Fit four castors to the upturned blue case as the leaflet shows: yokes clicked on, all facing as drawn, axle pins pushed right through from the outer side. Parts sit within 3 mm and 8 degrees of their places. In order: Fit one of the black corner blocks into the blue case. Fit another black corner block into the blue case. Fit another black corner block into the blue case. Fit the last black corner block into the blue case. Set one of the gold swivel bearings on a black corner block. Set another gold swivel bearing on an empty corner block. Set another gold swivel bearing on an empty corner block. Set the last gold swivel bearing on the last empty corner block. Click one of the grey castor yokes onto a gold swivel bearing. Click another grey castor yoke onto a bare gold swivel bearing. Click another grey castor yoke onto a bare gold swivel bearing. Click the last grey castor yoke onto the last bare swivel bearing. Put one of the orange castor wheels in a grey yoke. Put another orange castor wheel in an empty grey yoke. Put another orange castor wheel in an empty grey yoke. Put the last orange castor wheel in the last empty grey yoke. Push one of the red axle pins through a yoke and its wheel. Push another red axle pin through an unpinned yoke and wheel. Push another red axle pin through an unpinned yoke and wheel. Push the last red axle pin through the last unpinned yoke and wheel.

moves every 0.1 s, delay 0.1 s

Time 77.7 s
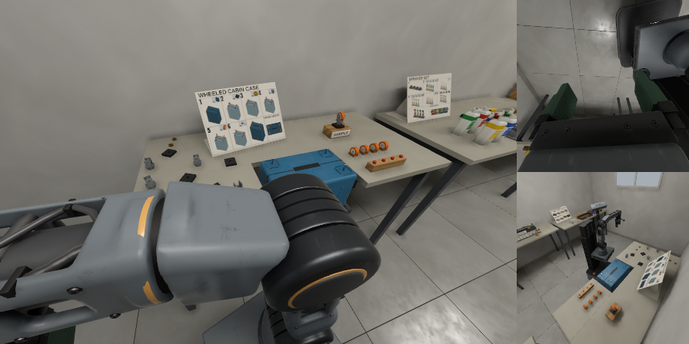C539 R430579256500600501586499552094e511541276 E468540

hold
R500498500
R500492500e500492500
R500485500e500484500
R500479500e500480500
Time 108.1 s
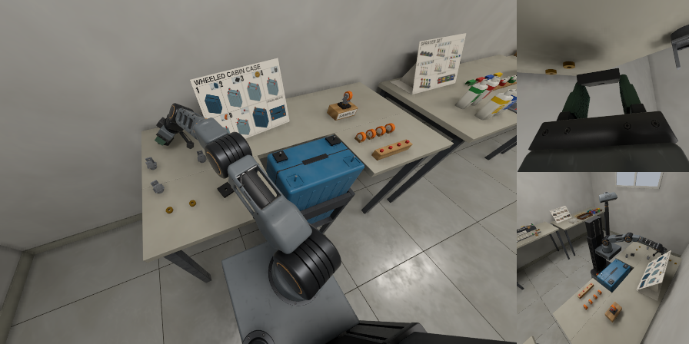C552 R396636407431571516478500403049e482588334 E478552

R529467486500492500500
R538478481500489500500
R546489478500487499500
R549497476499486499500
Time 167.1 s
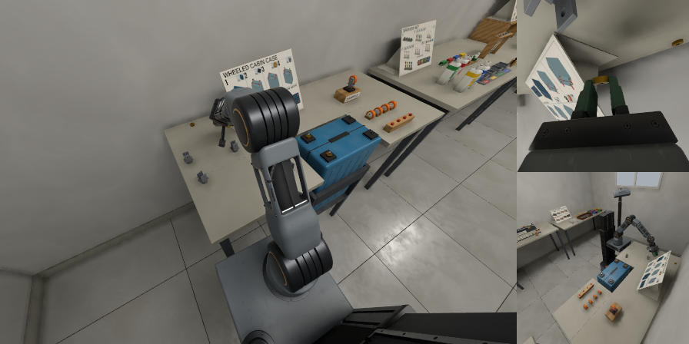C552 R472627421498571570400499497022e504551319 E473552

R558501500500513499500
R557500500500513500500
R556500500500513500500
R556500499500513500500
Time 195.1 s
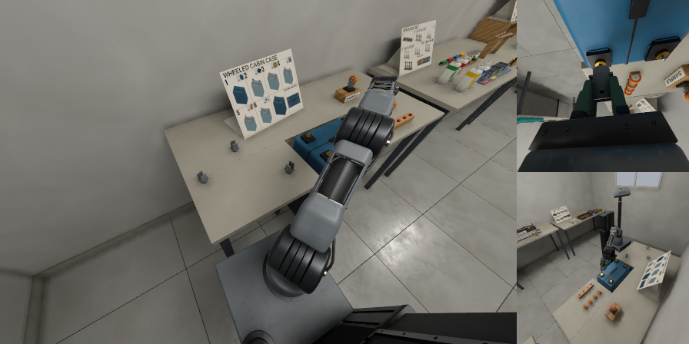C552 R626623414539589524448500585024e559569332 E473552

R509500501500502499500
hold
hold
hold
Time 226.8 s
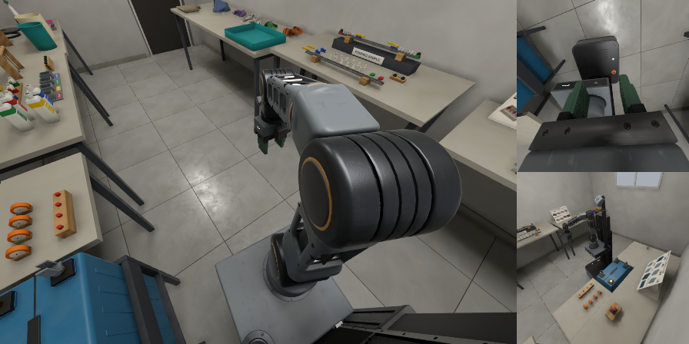C552 R512604357500600500586500550050e525536273 E473552

B534499485
B526499490
B518499493
B509499497
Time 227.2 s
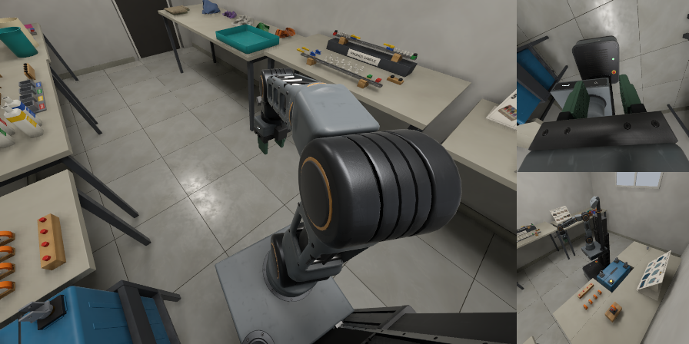C552 R512604357500600500586500550050e525536274 E473552

hold
hold
hold
hold
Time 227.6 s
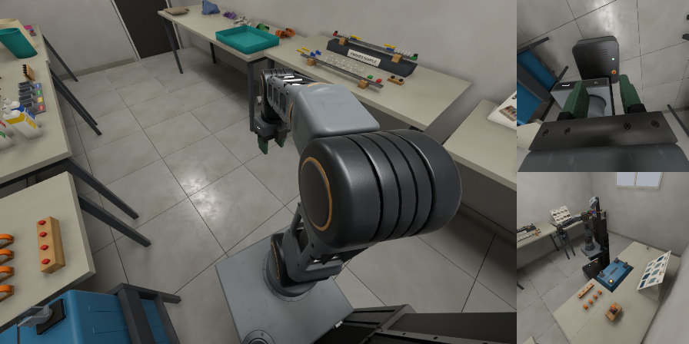C552 R512604357500600500586500550050e524536275 E473552

B501500502
B502500506
B504500512
B506500519
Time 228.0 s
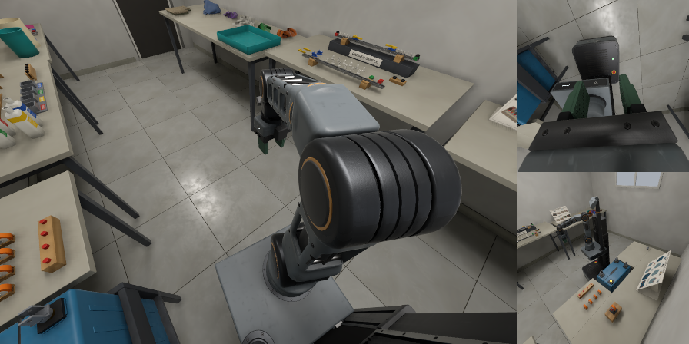C552 R512604357500600500586500550050e524536275 E473552

B508500526
B510500532
R499500500 B512500537
B514501543
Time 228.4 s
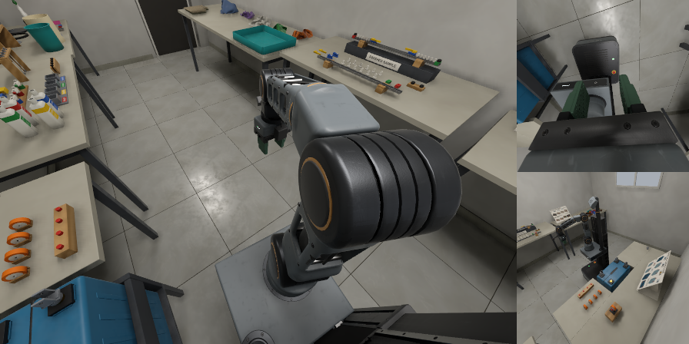C552 R512604357500600500586500550050e525536275 E473552

B517501549
B518501554
B520501559
B521501564
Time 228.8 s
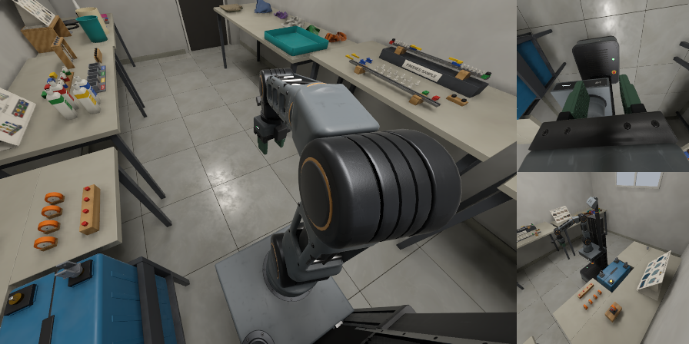C552 R511604357500600500586500550050e525536274 E473552

B523502568
B524502572
B525502575
B526502578
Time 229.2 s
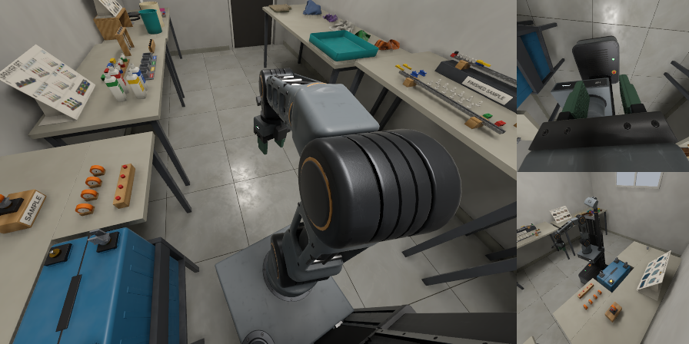C552 R511604357500600500586500550050e525536274 E473552

B527503581
R499500500 B528503583
B528503582
B529503583
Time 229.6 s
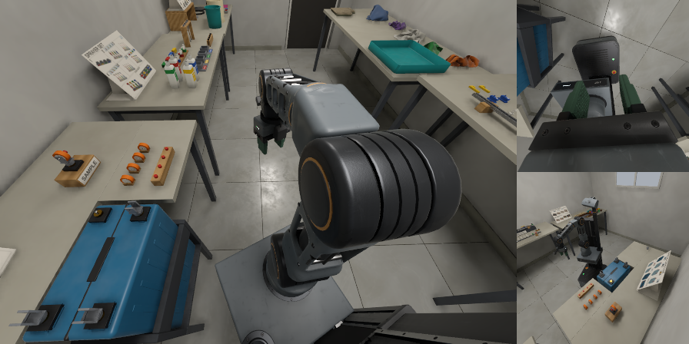C552 R511604357500600500586500550050e525536274 E473552

B529503584
R500500500 B529503583
B529503582
B529503581
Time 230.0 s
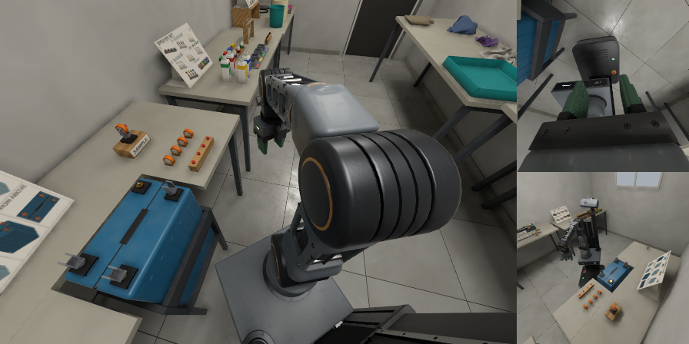C552 R511604357500600500586500550050e525536274 E473552

B528503580
B527503578
B527503576
B526503574
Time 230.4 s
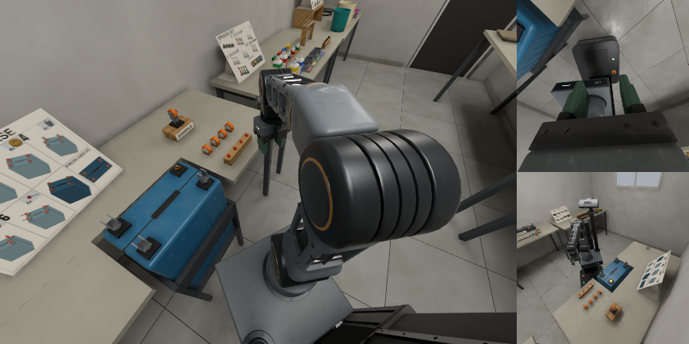C552 R511604357500600500586500550050e525536274 E473552

B525503571
B524502567
B523502563
B521502561
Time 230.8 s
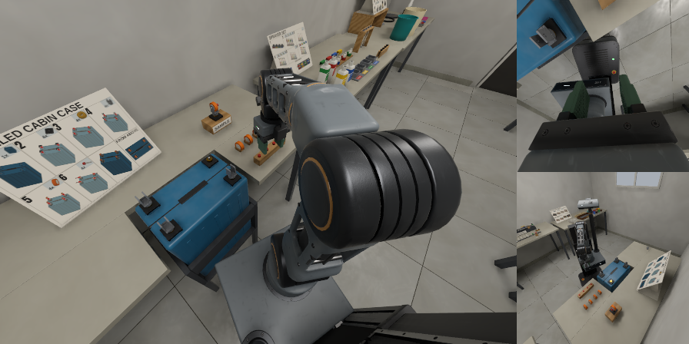C552 R511604357500600500586500550050e525536274 E473552

B520502558
B518502552
B516502548
B514502543
